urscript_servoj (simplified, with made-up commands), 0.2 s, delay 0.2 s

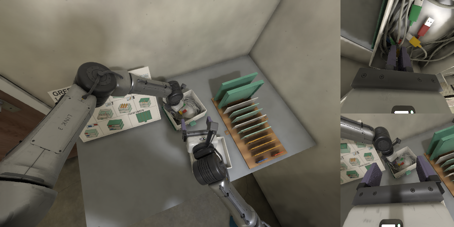R joints 11 18 -48 129 -17 -61 -144, 436 -13 267, 87 38 -32, 40 -92 0, 85. L joints 76 14 -124 66 93 -51 28, 566 112 51, 0 0 -100, -44 -90 0, 10. Torso joints 576. Base. Head 17 66. Camera 217 18 802, 39 12 -91, 30 -95 0
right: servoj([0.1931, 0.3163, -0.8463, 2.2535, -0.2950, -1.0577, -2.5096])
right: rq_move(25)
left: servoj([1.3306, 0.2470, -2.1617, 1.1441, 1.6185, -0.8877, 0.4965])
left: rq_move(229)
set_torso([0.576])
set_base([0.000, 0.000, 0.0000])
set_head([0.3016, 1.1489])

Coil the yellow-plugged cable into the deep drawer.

left: servoj([1.3209, 0.2418, -2.1608, 1.1345, 1.6149, -0.8842, 0.5311])
left: rq_move(255)
set_base([0.000, 0.000, 0.0003])
